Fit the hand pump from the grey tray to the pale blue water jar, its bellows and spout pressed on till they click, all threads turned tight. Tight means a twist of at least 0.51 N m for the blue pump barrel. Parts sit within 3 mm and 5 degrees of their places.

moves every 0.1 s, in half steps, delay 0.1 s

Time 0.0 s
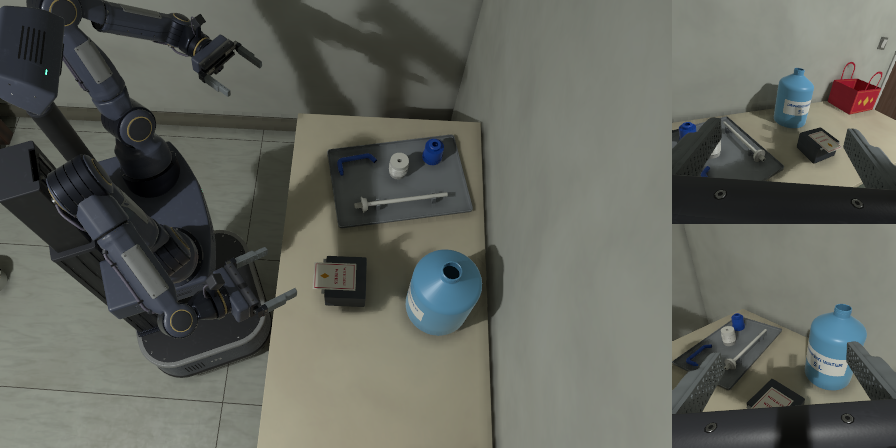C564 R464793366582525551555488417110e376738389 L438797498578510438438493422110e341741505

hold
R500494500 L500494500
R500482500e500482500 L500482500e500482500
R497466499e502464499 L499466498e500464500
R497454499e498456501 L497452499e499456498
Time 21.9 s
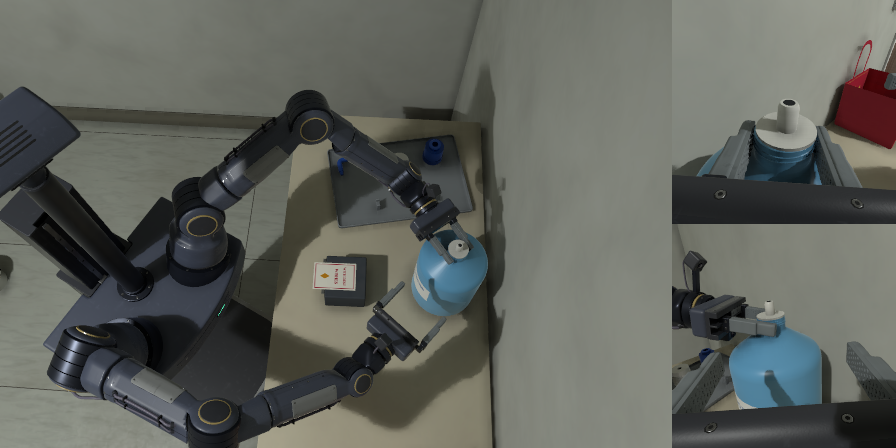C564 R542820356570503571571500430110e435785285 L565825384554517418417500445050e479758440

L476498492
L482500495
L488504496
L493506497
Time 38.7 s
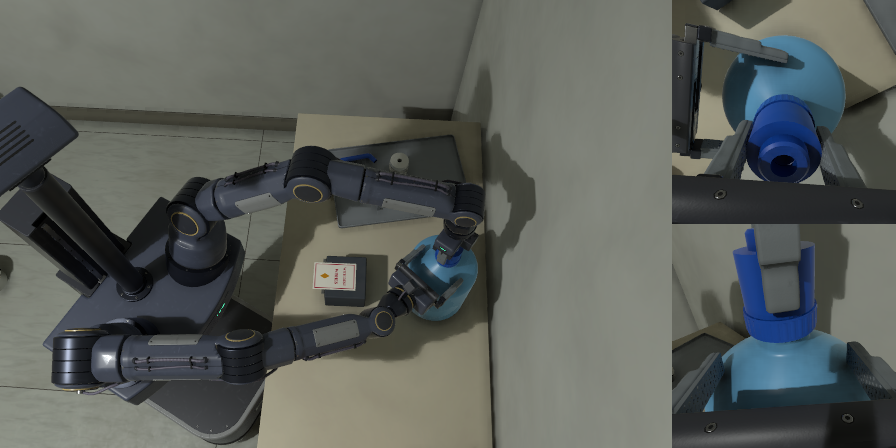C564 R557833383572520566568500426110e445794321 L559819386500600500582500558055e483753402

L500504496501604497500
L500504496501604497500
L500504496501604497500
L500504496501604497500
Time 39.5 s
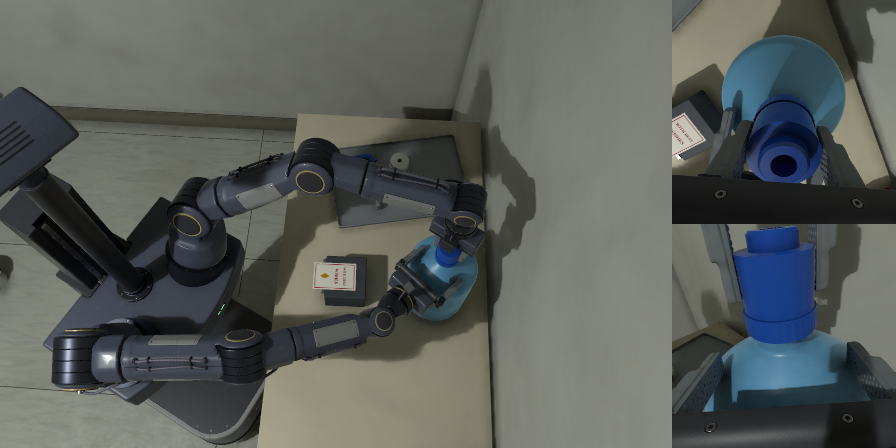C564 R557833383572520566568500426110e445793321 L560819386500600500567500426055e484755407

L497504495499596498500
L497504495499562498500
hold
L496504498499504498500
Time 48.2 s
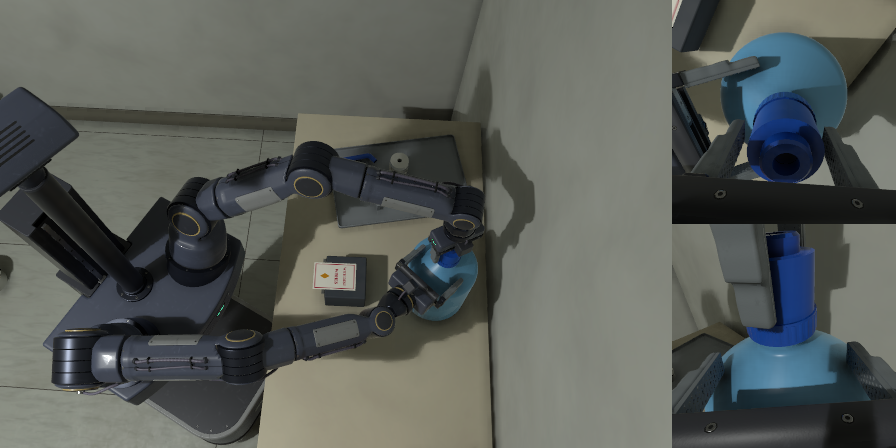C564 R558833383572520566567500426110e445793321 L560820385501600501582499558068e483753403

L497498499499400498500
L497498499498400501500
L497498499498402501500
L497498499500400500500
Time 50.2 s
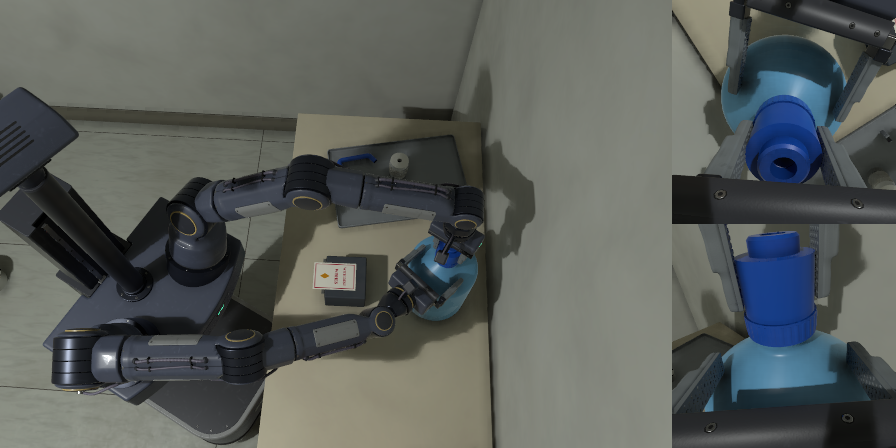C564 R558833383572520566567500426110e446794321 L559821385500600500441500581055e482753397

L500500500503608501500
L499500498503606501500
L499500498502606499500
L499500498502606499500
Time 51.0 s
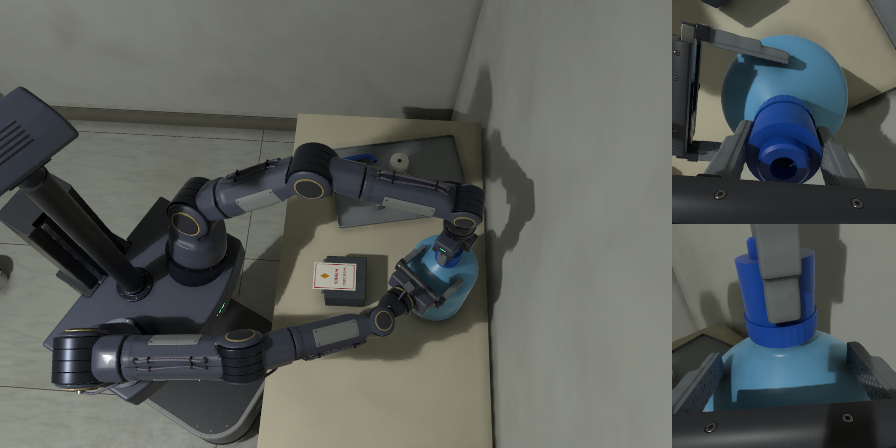C564 R558833383573520566567500426110e445793321 L559821386500600500582501557055e484754404

L500500496502608496500
L500500496502608496500
L498500494502608496500
L498500494501608497500
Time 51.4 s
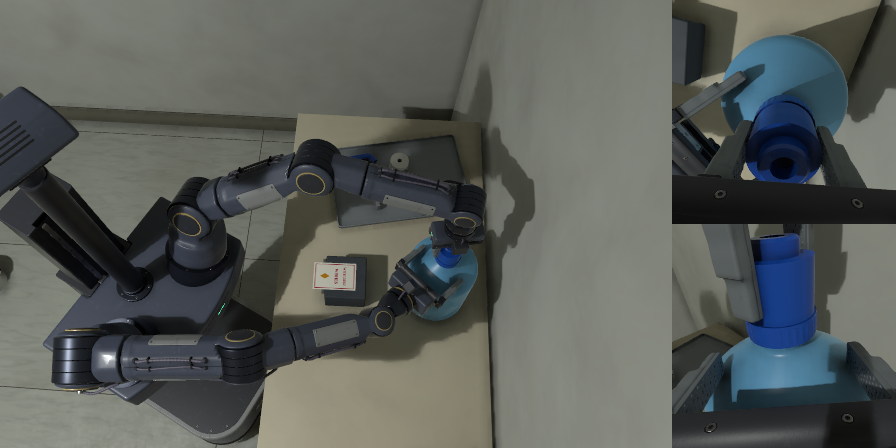C564 R558833383573520566567500426110e445793320 L560821386499600500598501480055e485755406

L498500494501608497500
L497500495500604496500
L496500493500580496500
L496500493500552496500
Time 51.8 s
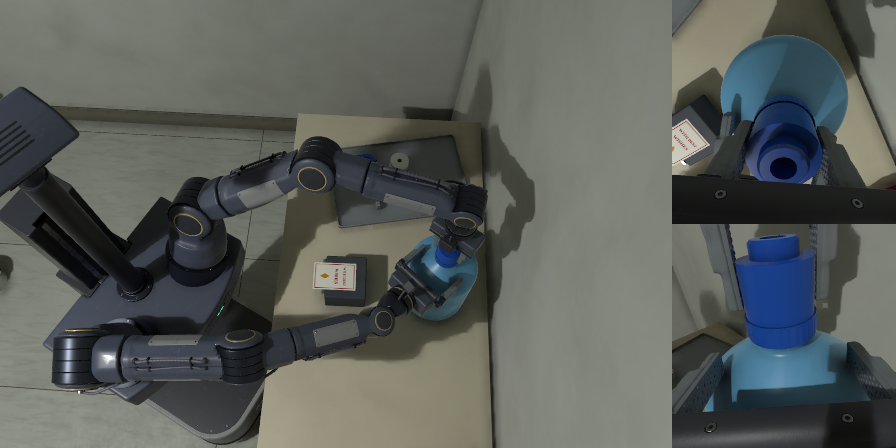C564 R557833383572520566567500426110e445793320 L560821386499600500565501424055e485756408

L496500493498536497500
L497500495499532498500
L496500493499522498500
hold
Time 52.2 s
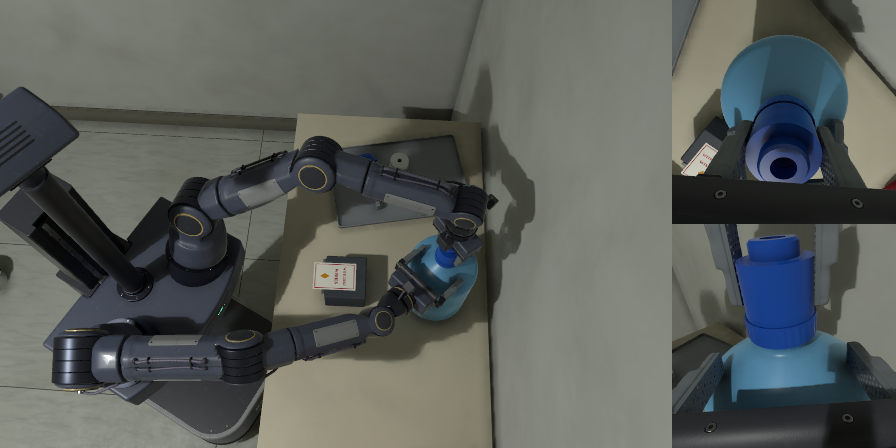C564 R558833383573520566567500426110e445793320 L560821386499600500553501415055e486756409

L494498494498508497500
hold
hold
hold
L497498499500500500500
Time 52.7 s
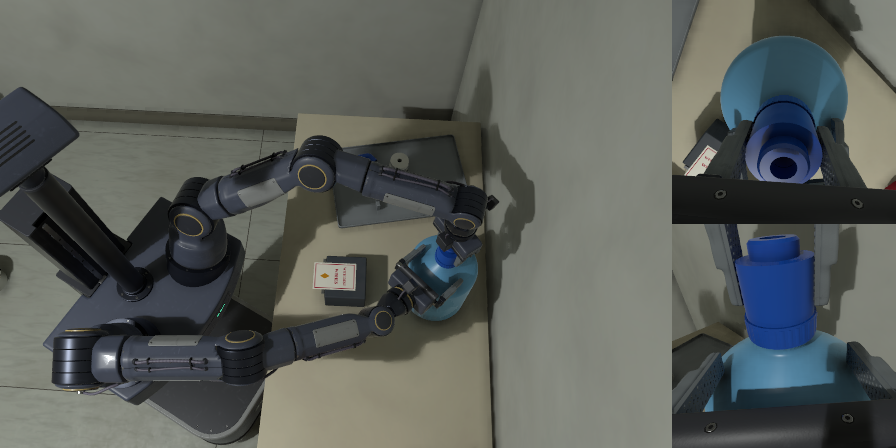C564 R558833383573521565567500426110e445793320 L560821386500600501552501415055e485756409

hold
hold
hold
L497498499
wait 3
L497498499500500500525
hold
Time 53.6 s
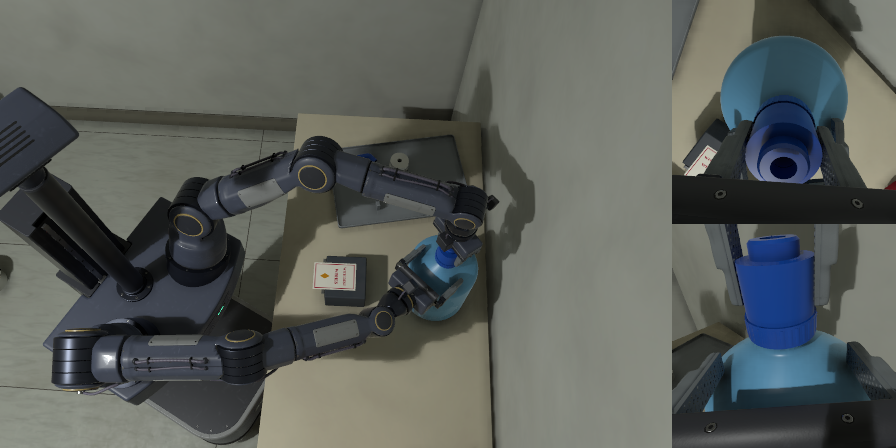C564 R558833383573520566567500426110e445793321 L560821386500600501552501415055e485756409

hold
hold
hold
hold
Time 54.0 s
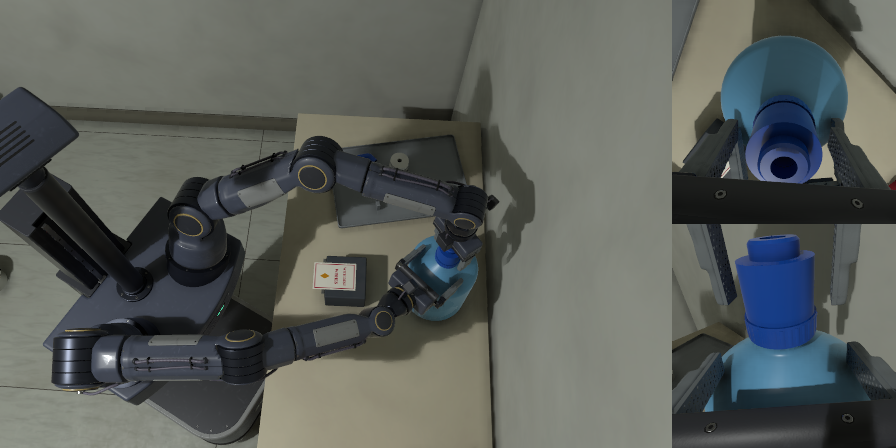C564 R558833383573520566567500426110e445793321 L560821386500600501552501415080e485756409

L497492499499502498500
L494460499499506498500
L492426503499506498506
L490410521501506494500
L485412543504506491500
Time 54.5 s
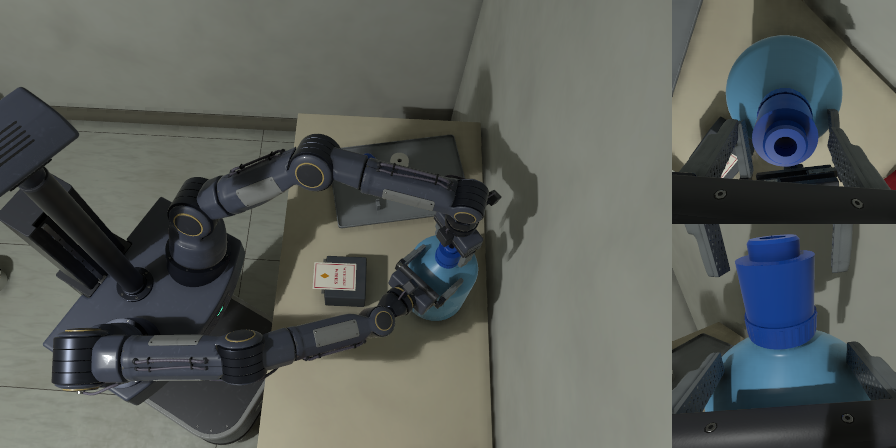C564 R558833383573520566567500426110e445793321 L559808388502600500548499413080e482752410

L481426567505508485500
L477452583505510482500
L477500586505512482500
L479542582505512482500
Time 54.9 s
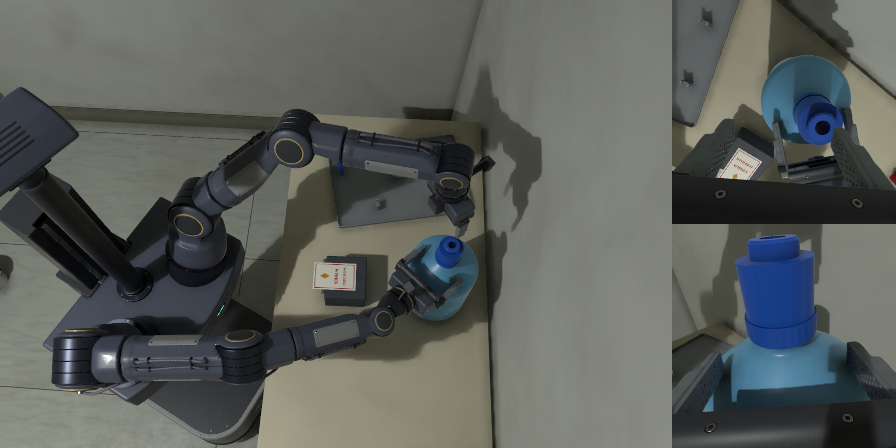C564 R558833383573520566567500426110e445794321 L555798404514599503542497409086e470739421

L478564581505510485500
L477568576505510485500
L479570575504510483500
L479570575504510483500
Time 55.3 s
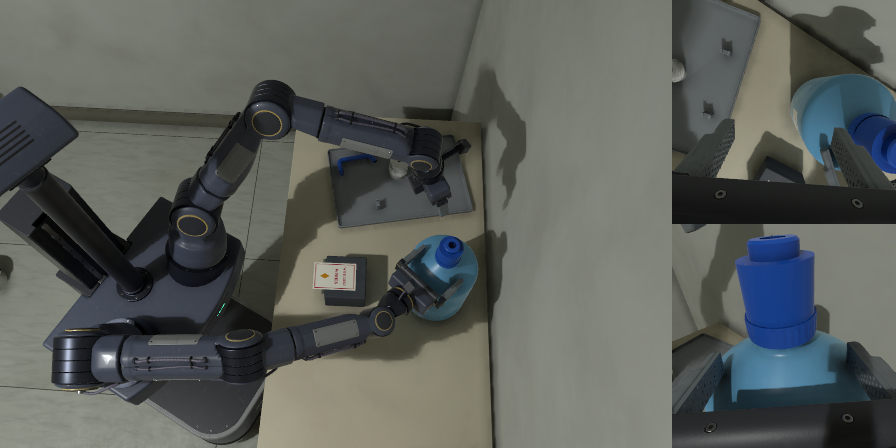C564 R558833383572520566567500426110e445794321 L550814422527596505534496406086e461734431

L479568575505510485500
L479570575506510484500
L480570572505510482500
L478570573504510483500
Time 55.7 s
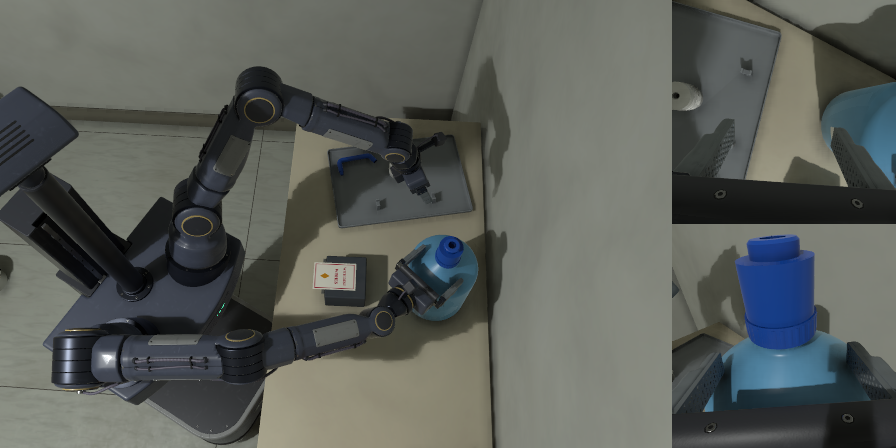C564 R558833383572520566567500426110e445794321 L546830439539592506525496403086e457734436

L479570575505510485500e500520545
L480572577505510485500e503530560
L479570575504510483500e498538568
L477572576504510483500e495546574
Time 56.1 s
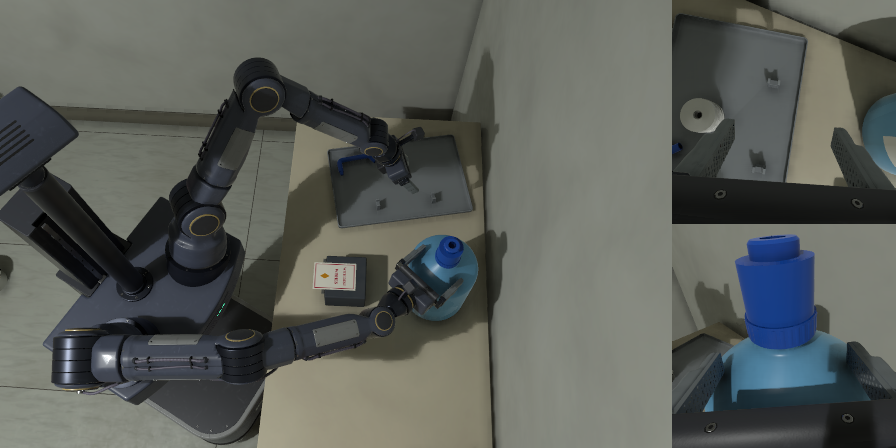C564 R558833383572520566567500426110e445794321 L542846456549587506517497402086e457740449

L478568573506508484500e493552575
L480568572506508484500
L480568572504510483500
L482564568504510483500
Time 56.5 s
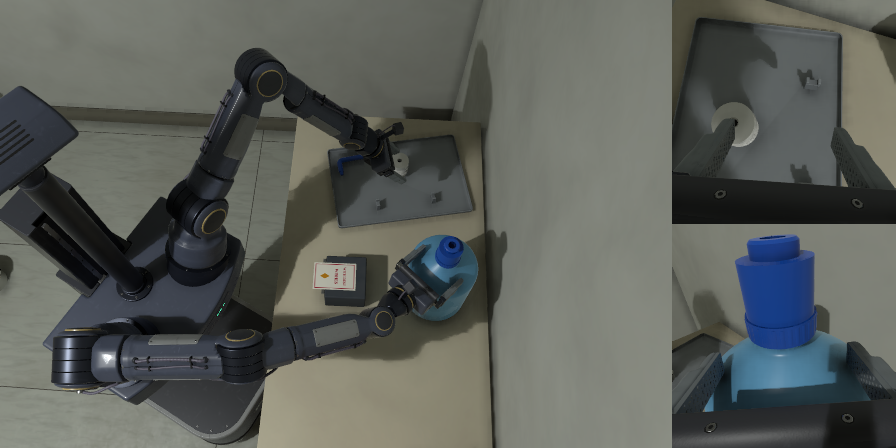C564 R558833383572520566567500426110e446793321 L538862472560580505510499400086e455753465

L481554560504508488500e491556549
L487538539502506492500e501536523
L492518517e504518510
L494504506e502506503
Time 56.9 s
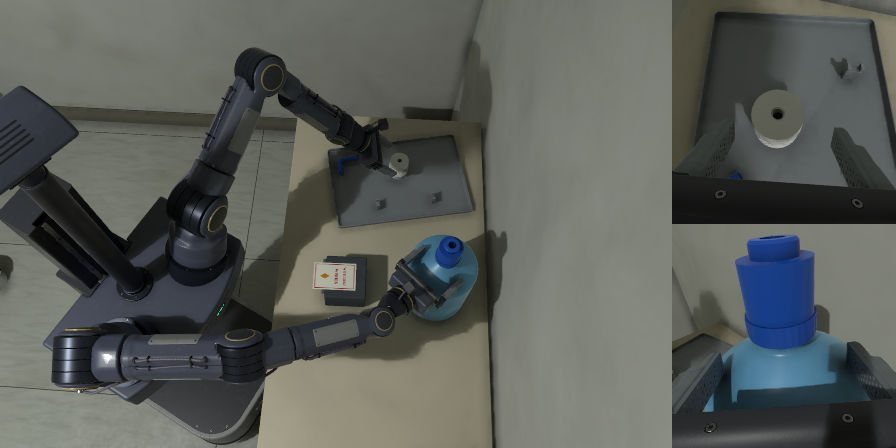C564 R558833383572520566567500426110e445794321 L535871481565576503505500400086e454761472

Le502500499
Le502502499
hold
L502504499502500499500
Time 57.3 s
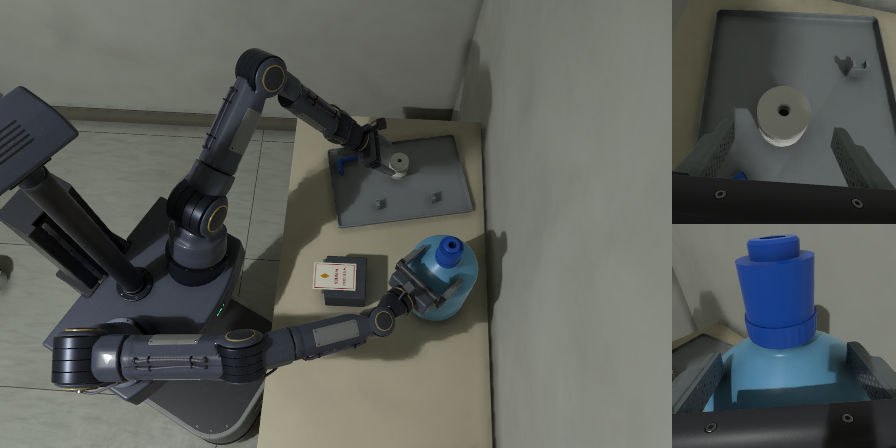C564 R558833383572520566567500426110e445794321 L535871481565576503505500400086e454761472

L513524501
L523540502e544534491
L527544502e550536485
L529540501e545538485
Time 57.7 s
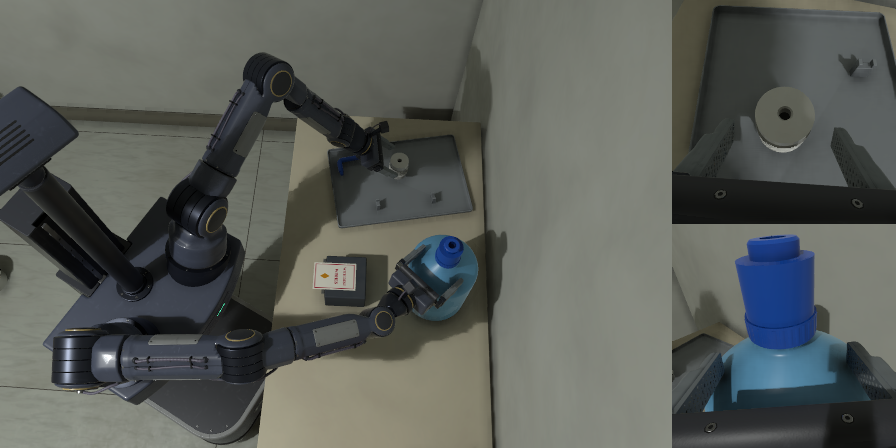C564 R558833383572520566567500426110e446794321 L538877481565576504505500400086e462767469

L527534502e536536489
L523526502
L513514501
hold
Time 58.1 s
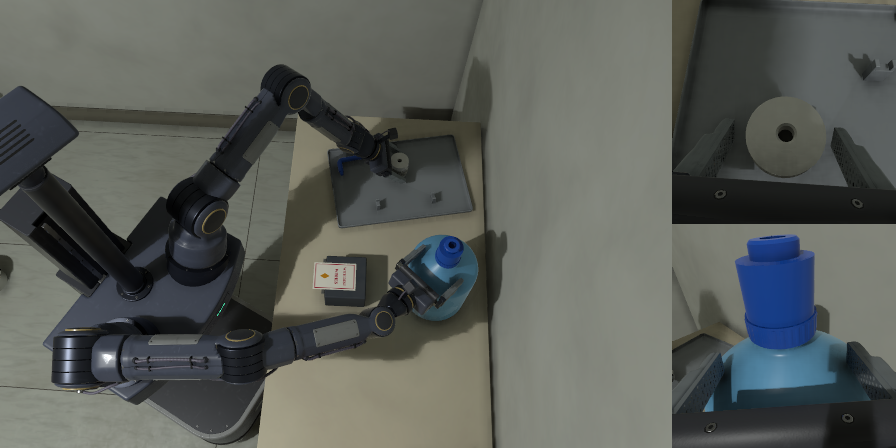C564 R558833383572520566567500426110e445793321 L544885482565576504505500400086e467773468

hold
L497498499500500500460
L499498498500500500460
L497498499500498500460
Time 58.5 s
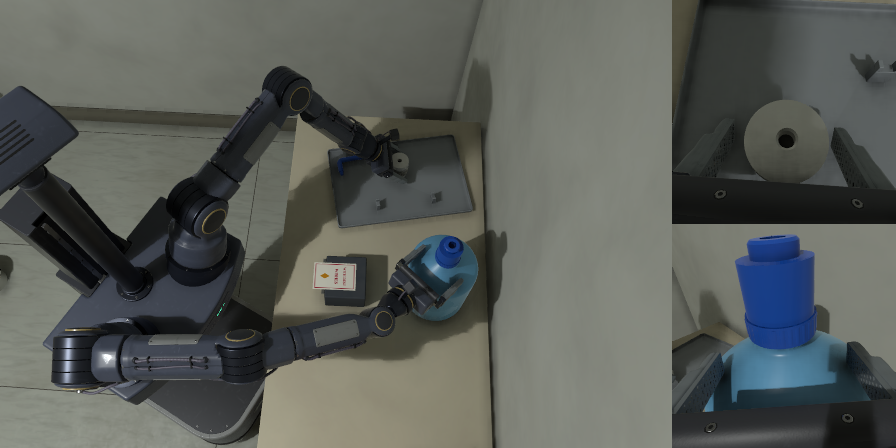C564 R558833383572520566567500426110e445794321 L545885482565576504505500400077e467773468

L497498499500500500460
L497498499500500500460
L497498499500500500460
L499498498500500500490
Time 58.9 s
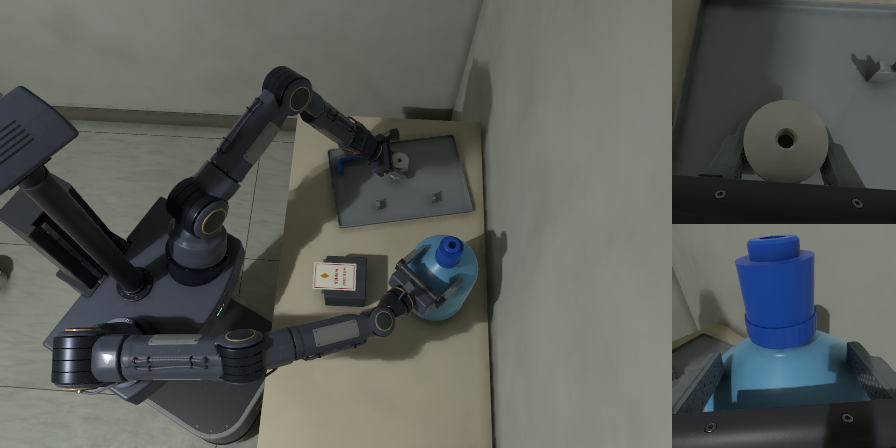C564 R558833383572520566567500426110e446794321 L544885482565576504505500400054e467773468

L499498498499500498490
L499498498501500497490
hold
hold
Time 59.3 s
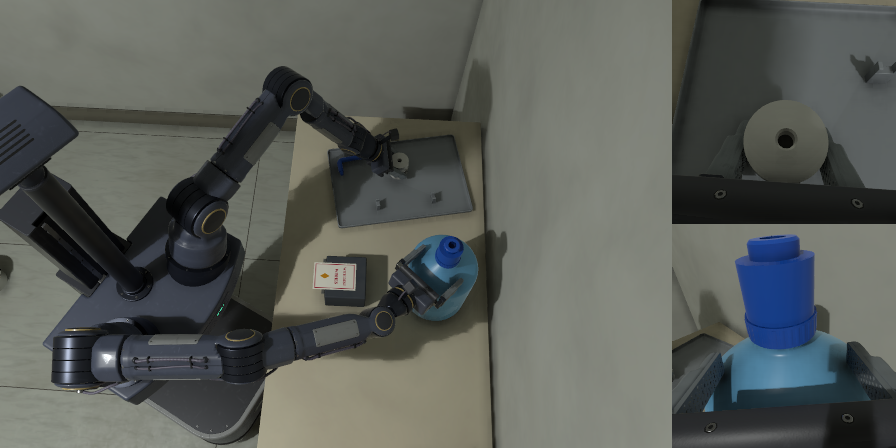C564 R558833383572520566567500426110e446794321 L545885482566575504506500400054e468773468

hold
hold
L498464494
L500430486
L505416463500502500500
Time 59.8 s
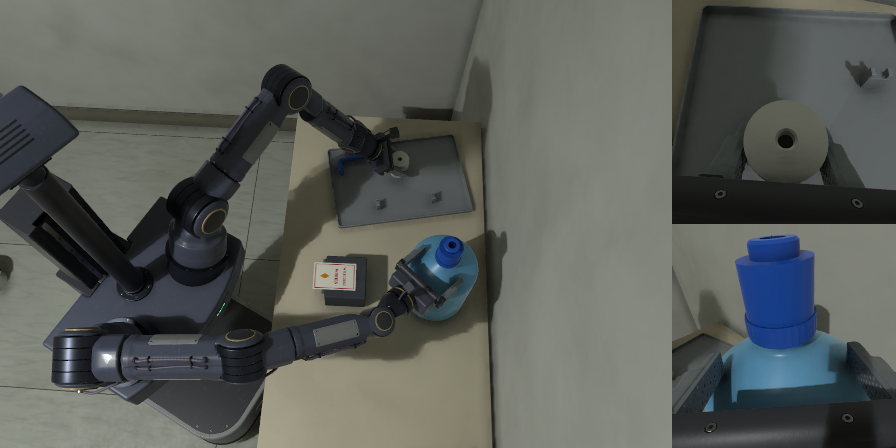C564 R558833383572520566567500426110e446793321 L545875480566575504506501400054e466767466

L508418442500506500500
L511418431501506502500
L512422426500506500500e477448475
L511424424500506500500e470458486
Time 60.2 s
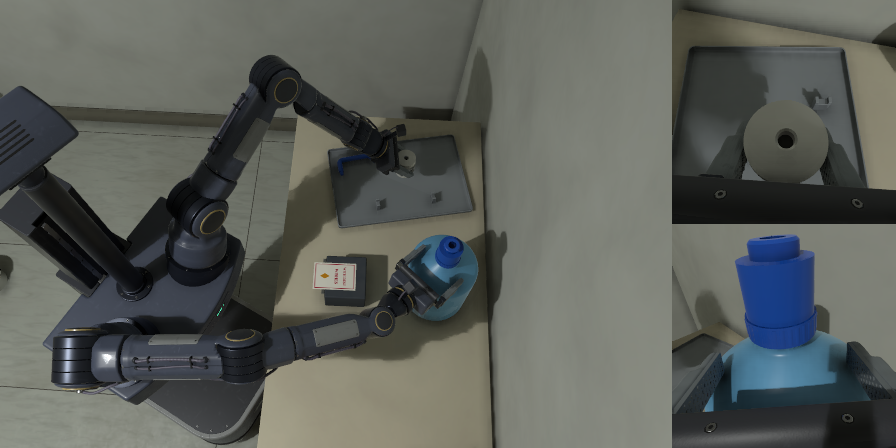C564 R558833383572520566567500426110e445794321 L548859466566575502502501400054e461753460

L509426425498506501500e461472506
L511422424500506500500e461480513
L512422426500506500500
L513420423500506500500
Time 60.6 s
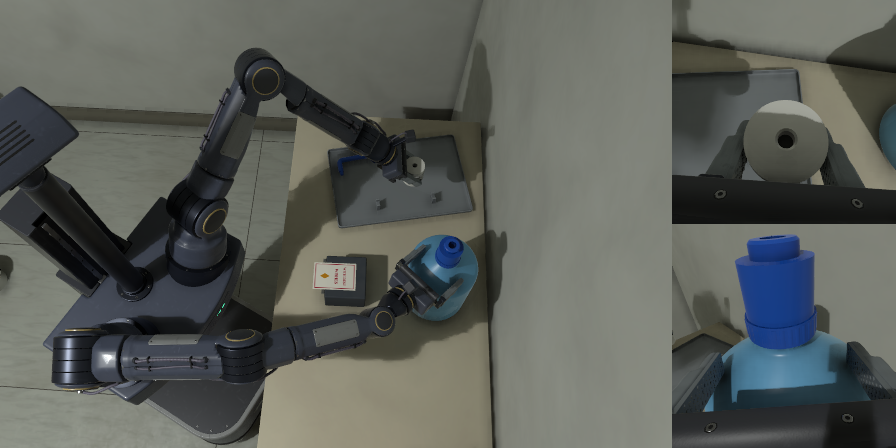C564 R558833383572520566567500426110e445794321 L551842450566575499497501400054e453747460

L511424424500506500500
L512424426499506498500
L512422426497506499500
L510422427500506500500
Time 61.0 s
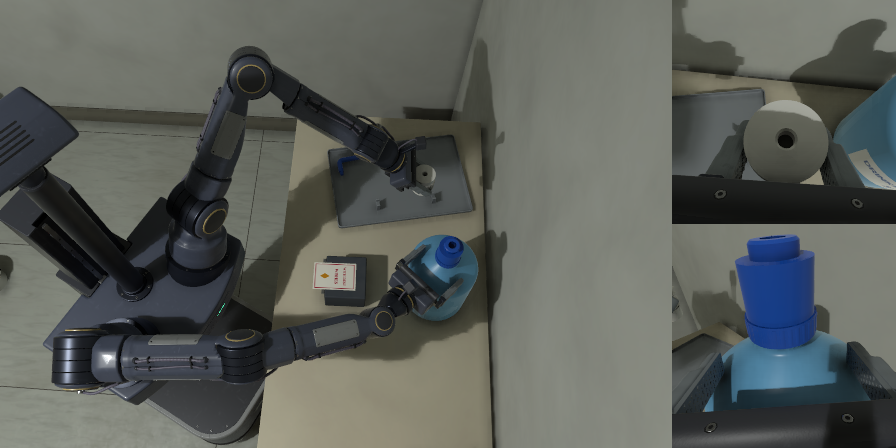C564 R558833383572520566567500426110e445794321 L554825434566575496493500400054e451741455

L510422427500504500500
L512424426500504500500
L514422425500506500500
L511424429500506500500
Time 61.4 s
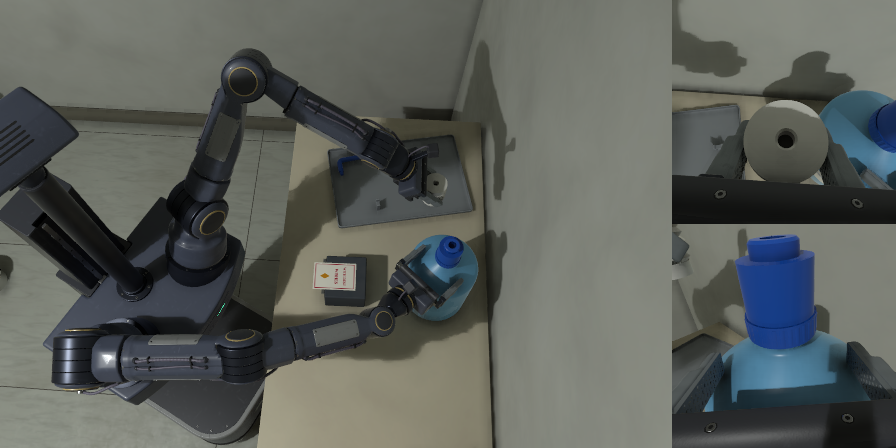C564 R558833383572520566567500426110e445794321 L557807415565576493489501401054e451738450

L511422424500506500500
L512426419500506500500
L513438416499506498500
L513474413499508498500e546520483
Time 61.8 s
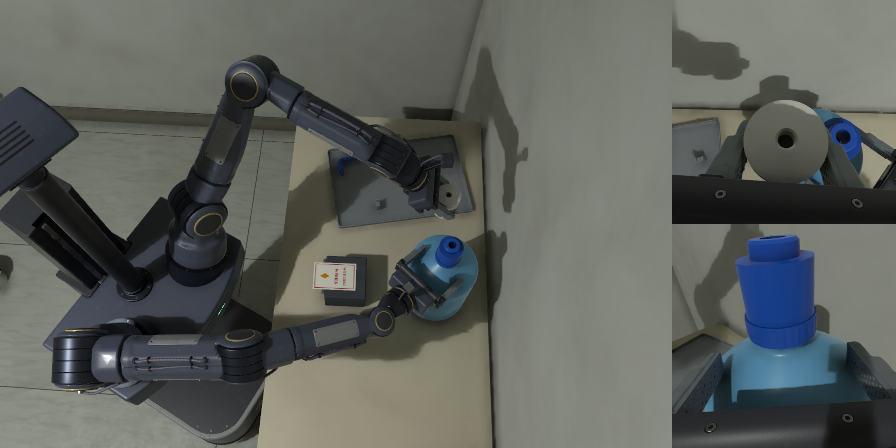C564 R558833383572520566567500426110e445794321 L560793400565576490485500401054e456737445

L512510414500508500500
L510532434500506500500
L505536456
L502524480
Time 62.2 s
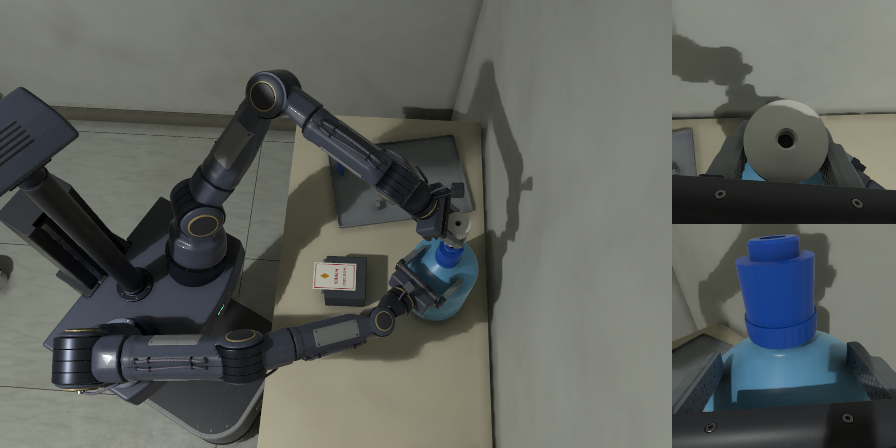C564 R558833383572520566567500426110e445793321 L563799385564576487480500402054e465742441

hold
L497498499
hold
L497498499
L497502502
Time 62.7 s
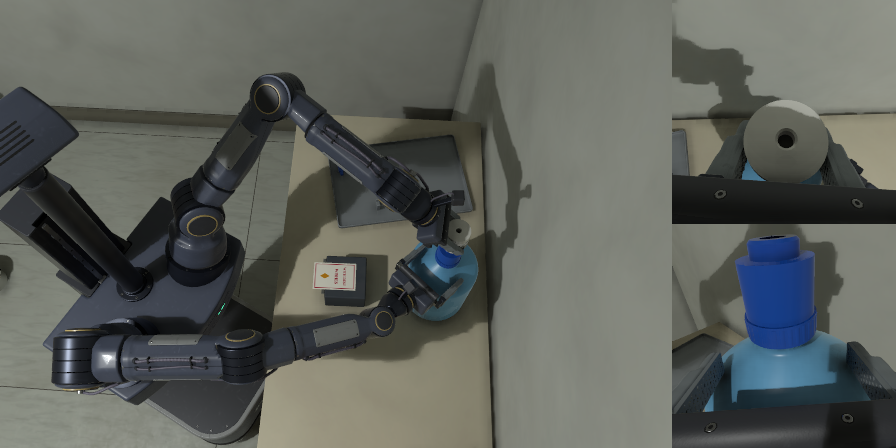C564 R558833383572520566567500426110e445794321 L563800384564576487480500402054e466743441

L497508502
L497510502
L498510501
L498508501501502497500
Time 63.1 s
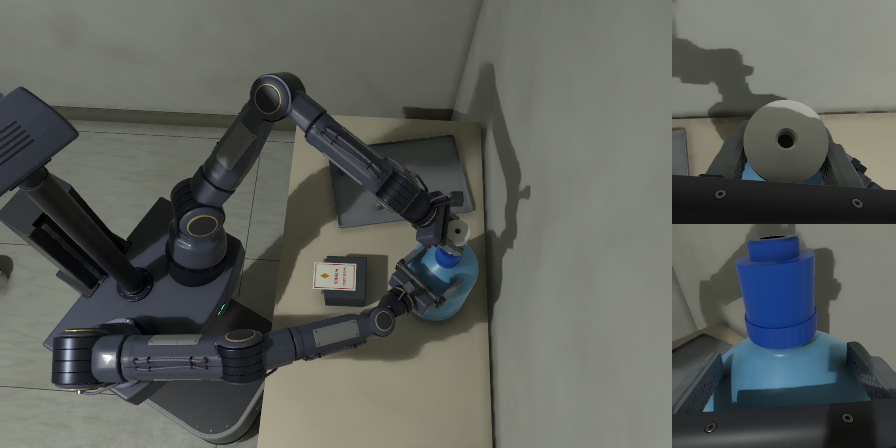C564 R558833383572520566567500426110e445794321 L563802385564575487480500402054e466743441

L498508501
L497508499
L497510499
L497510499
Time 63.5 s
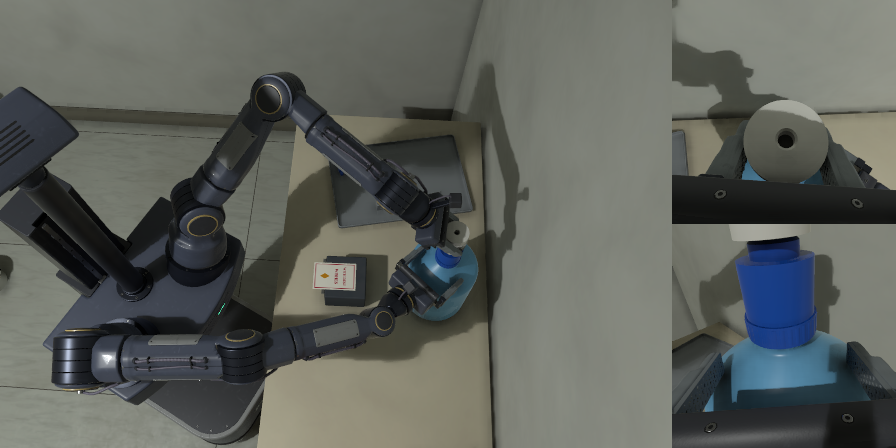C564 R558833383572520566567500426110e445794321 L563805385565575487479501402054e466743442

L497510499
L497510499
L497510499
L497510499
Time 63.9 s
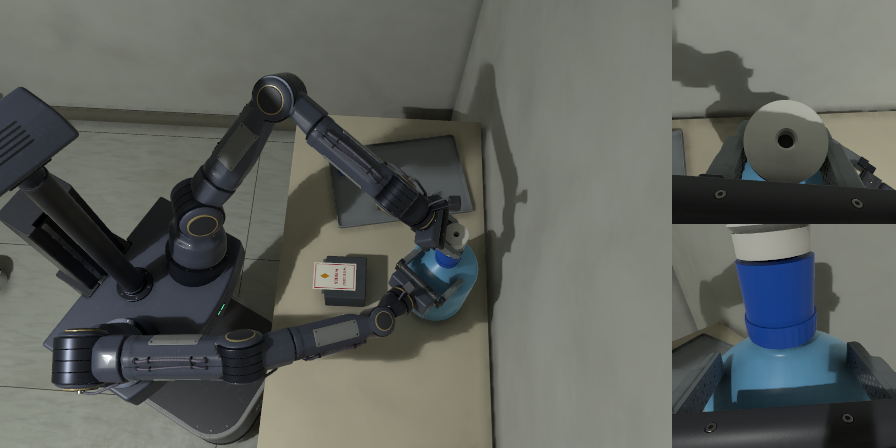C564 R558833383572520566567500426110e445794321 L563807385565575487479501402054e467744442

L497512499
L497516499
L497520499
L498526501
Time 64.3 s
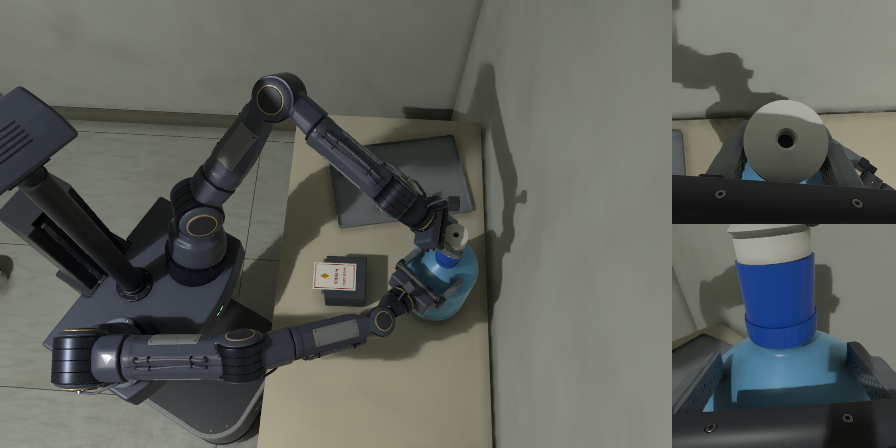C564 R558833383572520566567500426110e446794321 L563807385566574487479501402054e467744441

L498530501
L497534502
R500500500500500500500 L500498500500500500500
hold
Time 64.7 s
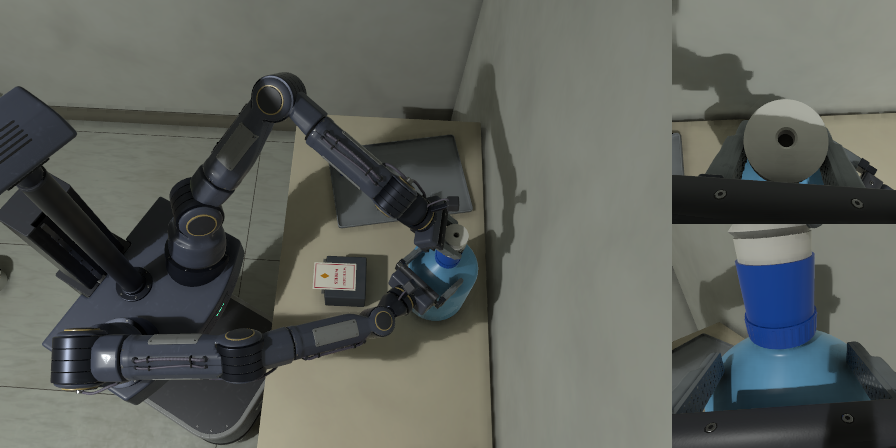C564 R558833383573519566567500426110e446794321 L564807385566574486479500402054e467744441

hold
R493500500 L493498500
hold
hold
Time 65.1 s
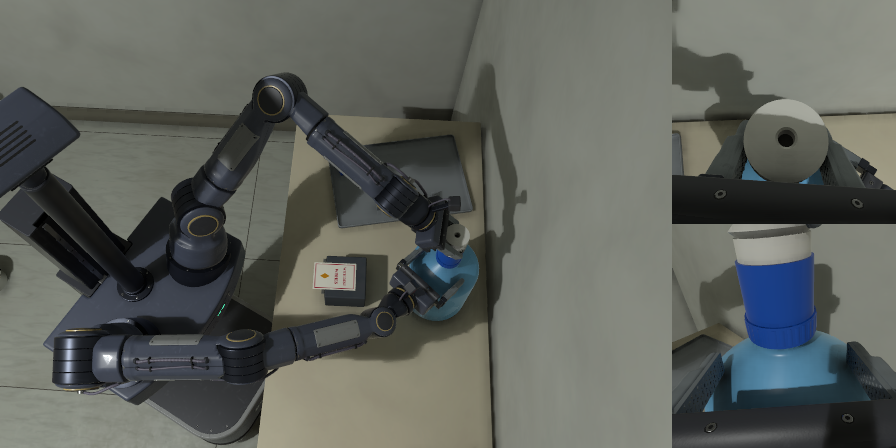C564 R558833383573520566567500426110e445794321 L564807385566574486479500402054e466744441

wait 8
L494496499
hold
L496494498
hold
hold
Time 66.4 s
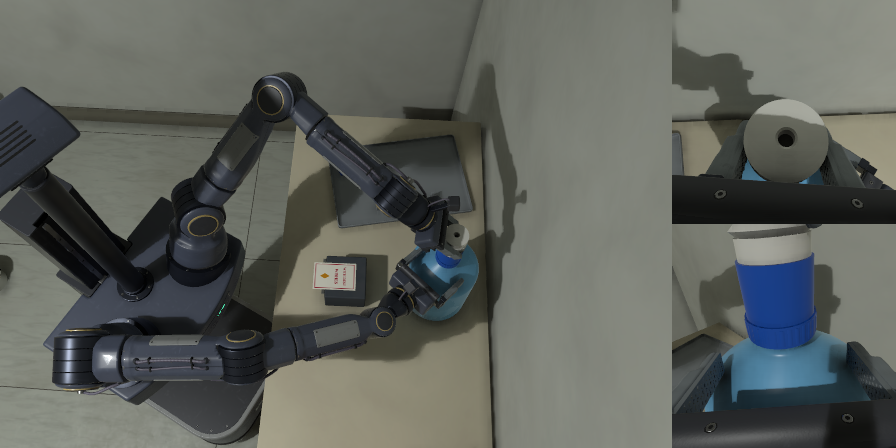C564 R558833383572520566567500426110e445794320 L564807385566574486479500402054e466743441

L494494499
hold
hold
L497498499
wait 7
L497498499500500500526
hold
hold
hold
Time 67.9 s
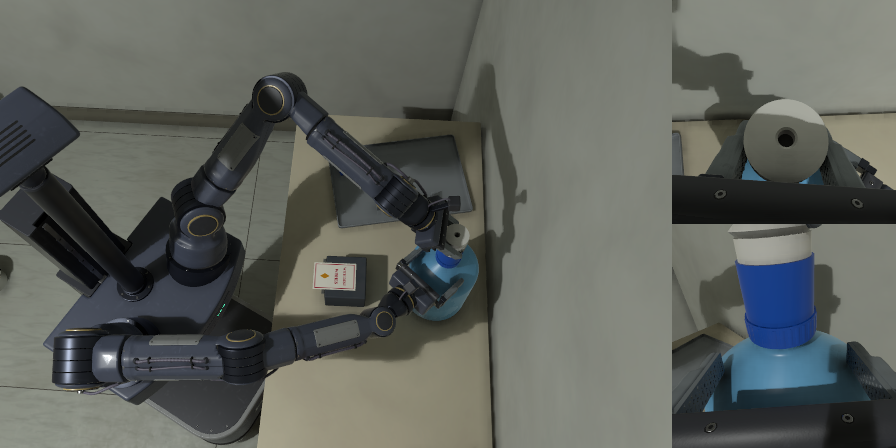C564 R558833383572520566567500426110e446794321 L564807385566574486479500402054e466743441

hold
hold
hold
L481480503
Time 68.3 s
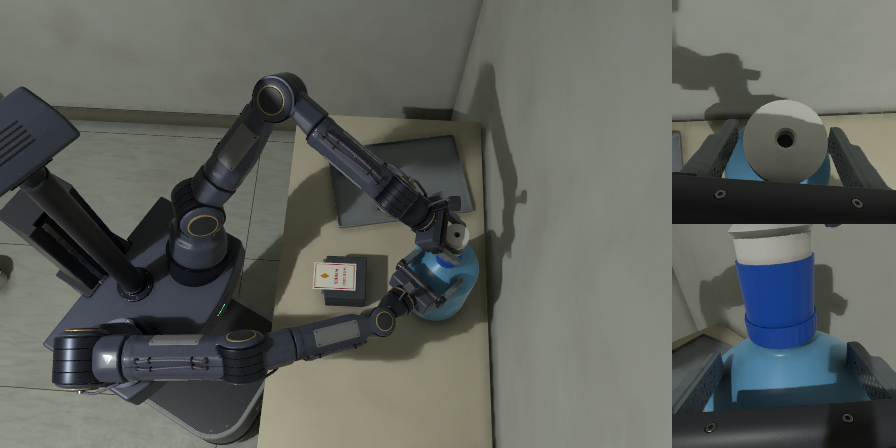C564 R558833383572520566567500426110e446794321 L564807385566574486479500402080e466744441

L458454508500500500460
L434446516498494504460
L418458524494488509460
L410476529489482512500
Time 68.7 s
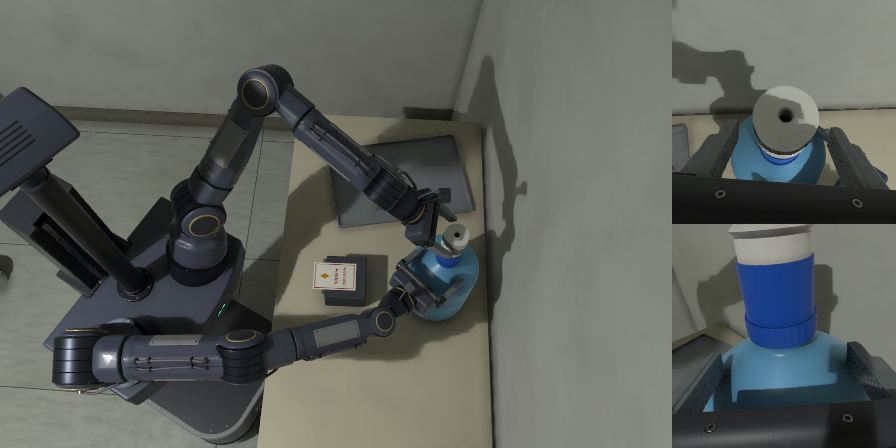C564 R558833383572520566567500426110e446794321 L554798388565575487482498402080e453734442

L409498532485476517500
L417516537484472520460
L425524543484472520469
L438530551482472521500
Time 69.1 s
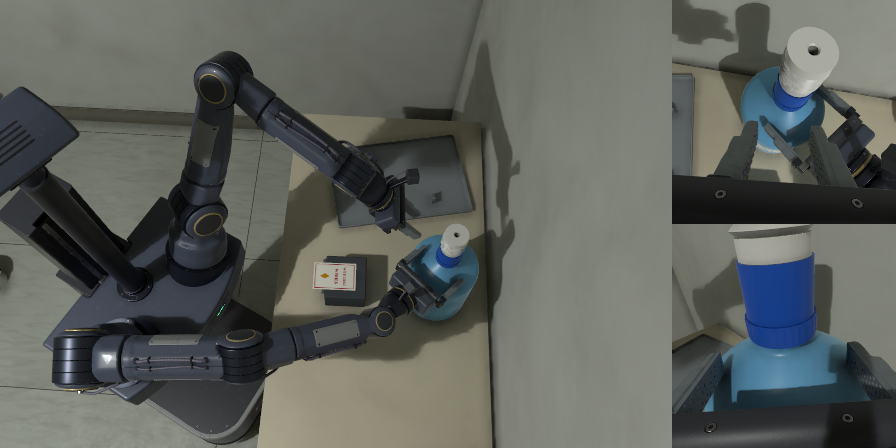C564 R558833383572520566567500426110e446794321 L535799395558581490502486401040e435725438

L451538557484472520500
L461546565484472520500
L469550570484472520500
L471550570484472520500
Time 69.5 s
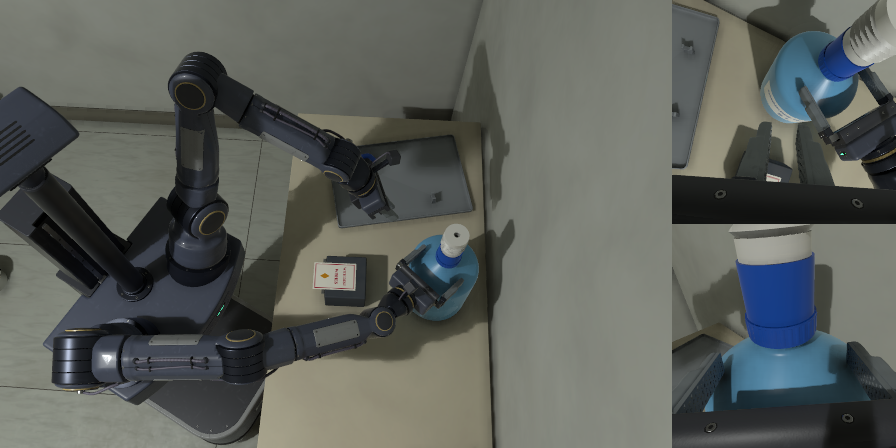C564 R558833383572520566567500426110e446794321 L525810410547588490528474407022e430722435

L472552572483472518500
L472552572483474518500
L473550569486474519500
L473550569486472519500
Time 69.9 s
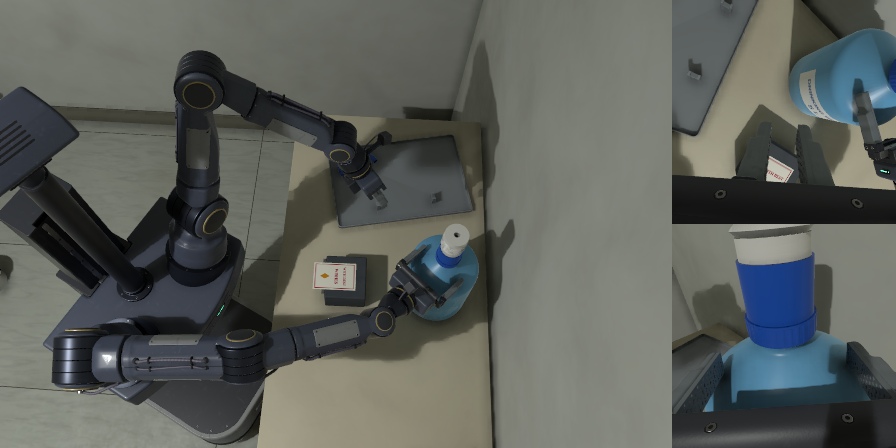C564 R558833383572520566567500426110e446794321 L519822426536592487550469420022e432724438

L473550569485472517500
L473550569485472517500e520526546
L473552569484472520500e522532553
L473550569483474518500
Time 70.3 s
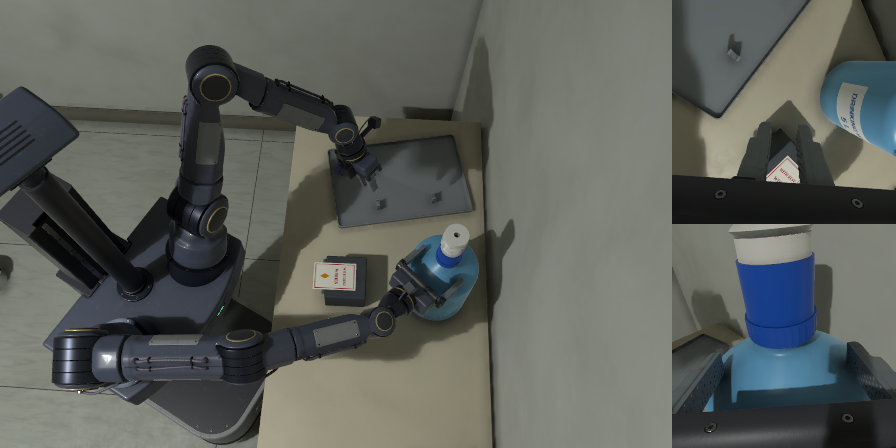C564 R558833383572520566567500426110e446794321 L514832439528594482568468435022e437729447

L475550568485474517500
L475550568486472519500
L475550568484472520500
L475548566485474517500
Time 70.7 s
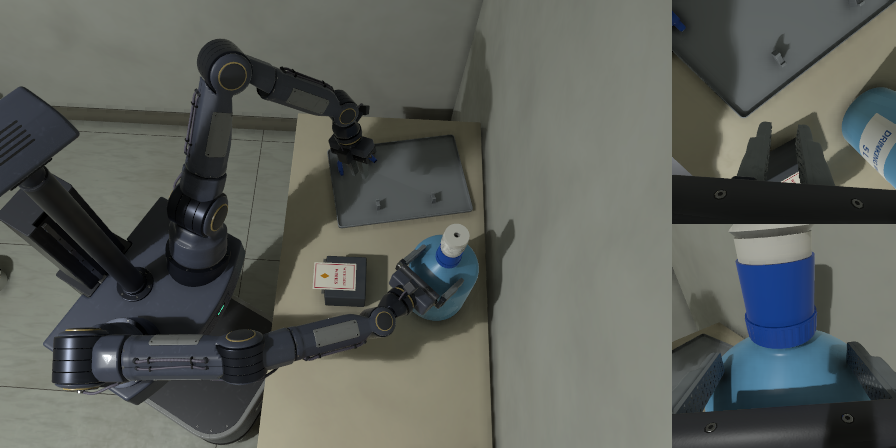C564 R558833383572520566567500426110e446794321 L509844455519595475584472455022e441738458

L474550567485474517500
L473552569483472518500
L475550568483472518500
L476548567486472519500
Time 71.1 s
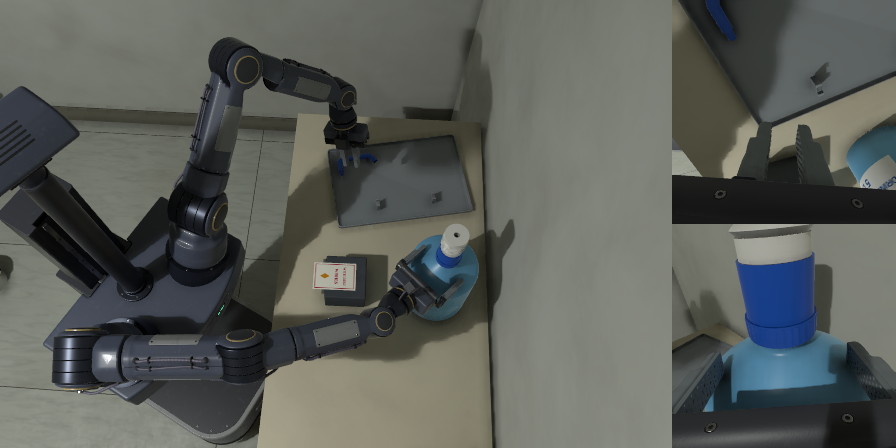C564 R558833383572520566567500426110e445794320 L503857472511593464596481479022e443749469

L476548567486472519500
L475550568485472517500
L476550567485472517500
L479544561486476516500
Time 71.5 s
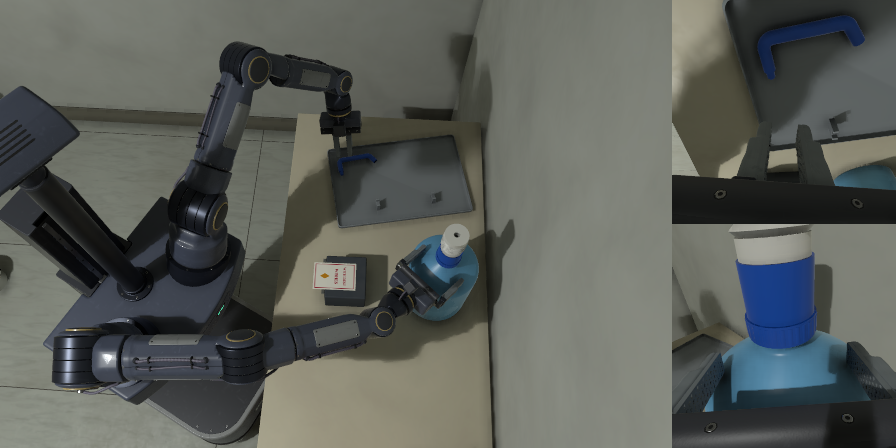C564 R558833383572520566567500426110e445794320 L499866485507590457600491499022e446764478

L482536550488480515500
L486522530492486510500
L493508512
hold
